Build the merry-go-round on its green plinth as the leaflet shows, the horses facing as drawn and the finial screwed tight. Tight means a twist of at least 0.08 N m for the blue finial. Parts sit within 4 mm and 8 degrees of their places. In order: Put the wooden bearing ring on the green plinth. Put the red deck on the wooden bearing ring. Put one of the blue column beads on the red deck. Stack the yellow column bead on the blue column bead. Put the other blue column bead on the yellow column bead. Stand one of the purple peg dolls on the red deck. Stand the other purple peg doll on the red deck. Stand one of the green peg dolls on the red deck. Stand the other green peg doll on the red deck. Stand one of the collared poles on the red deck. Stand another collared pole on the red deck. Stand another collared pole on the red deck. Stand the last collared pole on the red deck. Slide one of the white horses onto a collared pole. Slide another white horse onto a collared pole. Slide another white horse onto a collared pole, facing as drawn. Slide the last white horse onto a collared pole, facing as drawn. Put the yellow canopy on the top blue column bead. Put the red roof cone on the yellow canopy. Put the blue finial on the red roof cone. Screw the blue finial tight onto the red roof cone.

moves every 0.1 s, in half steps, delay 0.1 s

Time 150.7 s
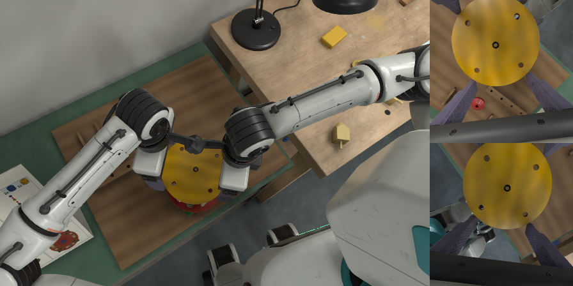C569 R517671291497600500518501598101e590598316 L481671298503600500483500401101e433615239

R489508503 L511512497
R489508503 L511512497
R489508503 L511510497
R487508501 L511510497
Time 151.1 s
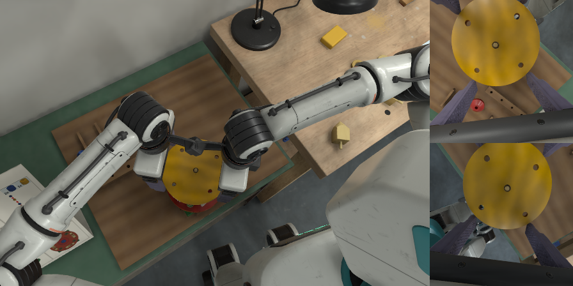C569 R517674291497600500518500598101e589599316 L481674298503600500483500401101e433616239

R487510501 L510512496
R487510501 L510512496
R489508503 L511512497
R489508503 L513512496
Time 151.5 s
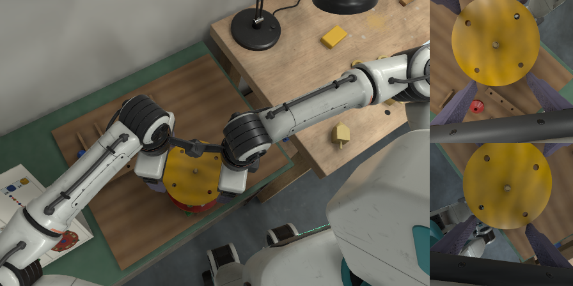C569 R517676291497600500518500598101e589600316 L481676298503600500483500401101e433617239

R489508503e500496497 L513512496
R489508503 L511512497
R489508503 L511510497
R489508503 L511510497
